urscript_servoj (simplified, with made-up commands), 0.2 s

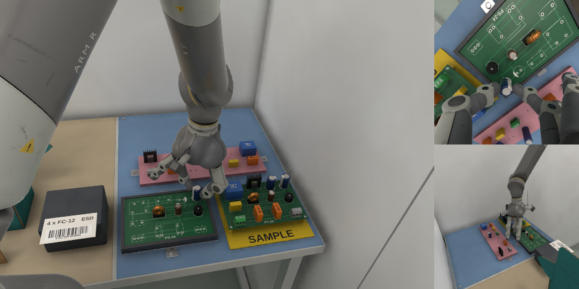R joints 42 36 13 115 -18 35 -85, 484 -238 58, 3 4 -100, 61 79 5, 19, tips 0 -23 175, 30 105 172, 0 20 178, -30 101 174. Torso joints 830. Base. Camera -66 -209 633, 77 -10 -63, -8 -100 6
servoj([0.7276, 0.6303, 0.2218, 2.0037, -0.3187, 0.6086, -1.4817])
rq_move(223)
set_thumb([0.000, -0.023, 0.175])
set_index([0.030, 0.105, 0.172])
set_middle([0.000, 0.020, 0.178])
set_ring([-0.030, 0.101, 0.174])
set_torso([0.830])
set_base([0.000, 0.000, 0.0000])

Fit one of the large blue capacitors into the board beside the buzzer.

servoj([0.7284, 0.6278, 0.2225, 2.0044, -0.3186, 0.6107, -1.4830])
rq_move(212)
set_thumb([0.000, -0.026, 0.175])
set_index([0.030, 0.104, 0.173])
set_middle([0.000, 0.022, 0.178])
set_ring([-0.030, 0.100, 0.174])
